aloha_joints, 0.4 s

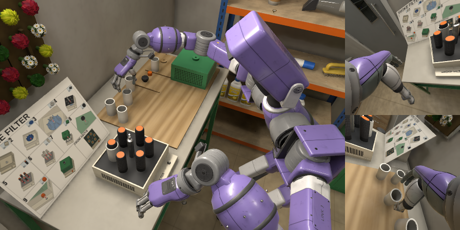R joints 121 62 -82 71 101 -63 -24, 618 -374 119, 0 0 -100, 86 51 0, 66, tips 15 6 124, 24 87 126, 6 88 125, -10 40 66. L joints 123 68 -68 120 74 -87 50, 504 253 202, 0 0 -100, -100 0 0, 96, tips 15 12 123, 21 -106 124, 4 -106 125, -13 -107 122. Torso joints 364. Base. Camera 536 566 882, -11 -69 -72, -99 11 4
[2.152, 1.181, -1.192, 2.092, 1.285, -1.516, 0.877, 1.00, 0.015, 0.012, 0.123, 0.021, -0.106, 0.124, 0.004, -0.106, 0.125, -0.013, -0.107, 0.122, 2.105, 1.084, -1.426, 1.242, 1.771, -1.102, -0.423, 0.69, 0.015, 0.006, 0.124, 0.024, 0.087, 0.126, 0.006, 0.088, 0.125, -0.010, 0.040, 0.066, 0.364, 0.000, 0.000, 0.000]

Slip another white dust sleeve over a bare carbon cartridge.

[2.152, 1.180, -1.192, 2.092, 1.285, -1.517, 0.877, 1.00, 0.015, 0.012, 0.123, 0.021, -0.106, 0.124, 0.004, -0.106, 0.125, -0.013, -0.107, 0.122, 2.091, 1.088, -1.430, 1.249, 1.770, -1.083, -0.423, 0.63, 0.015, 0.012, 0.124, 0.024, 0.083, 0.126, 0.006, 0.083, 0.125, -0.010, 0.040, 0.066, 0.364, 0.000, 0.000, 0.000]
